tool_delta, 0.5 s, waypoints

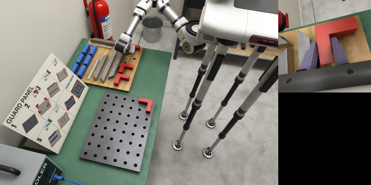R -62 955 1041, 16 71 69, 97 0 -23, 29. Base. Camera 999, 0 82 58, 100 0 0

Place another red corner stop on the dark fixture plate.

R500500500501500498471 B499500500
